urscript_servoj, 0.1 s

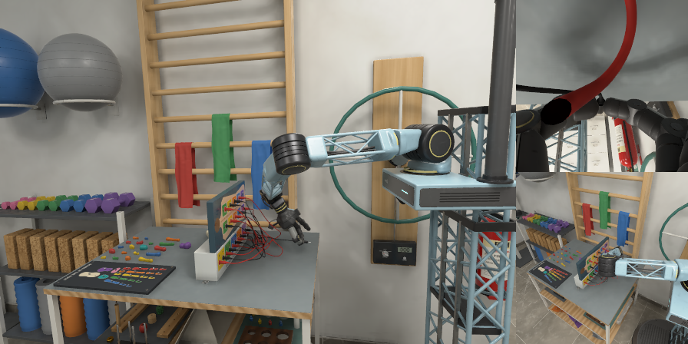R joints -21 89 -62 103 -118 -68 -152, 493 -266 838, -51 -5 -86, -8 -99 10, 4, tips 0 -16 158, 30 109 169, 0 11 160, -30 109 169. Torso joints 665. Camera 542 1211 1394, 10 -98 -15, -99 -10 -4
servoj([-0.3726, 1.5585, -1.0863, 1.7933, -2.0532, -1.1836, -2.6599])
rq_move(248)
set_thumb([0.000, -0.016, 0.158])
set_index([0.030, 0.109, 0.169])
set_middle([0.000, 0.011, 0.160])
set_ring([-0.030, 0.109, 0.169])
set_torso([0.665])

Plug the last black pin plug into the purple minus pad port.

servoj([-0.3767, 1.4895, -1.1312, 1.8784, -2.0593, -1.1646, -2.7348])
rq_move(255)
set_thumb([0.000, -0.009, 0.154])
set_index([0.030, 0.101, 0.174])
set_middle([0.000, 0.001, 0.155])
set_ring([-0.030, 0.101, 0.174])
set_torso([0.661])
